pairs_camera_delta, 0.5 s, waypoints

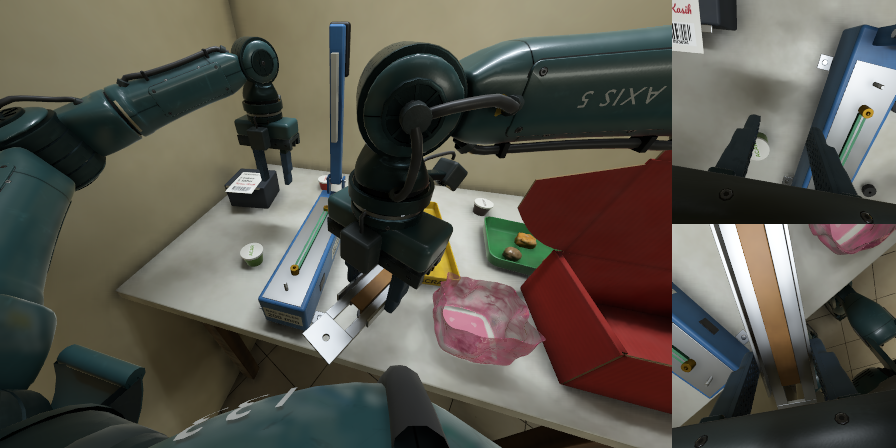R 47 78 283, 1 77 64, 71 45 -54, 49. L -133 -106 499, 0 76 65, 96 17 -20, 46. Base. Head 14 40. Camera 404, 0 -76 -64

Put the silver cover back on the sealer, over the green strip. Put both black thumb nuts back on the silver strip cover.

R: position x=-73 y=-32 z=+75 rotation rx=+0.2 ry=-21.7 rz=-17.9 grip=-9 | L: position x=+0 y=+0 z=+0 | base forward=+0 left=+0 turn_left=+0.0 | head pan=+0.0 tilt=-0.2
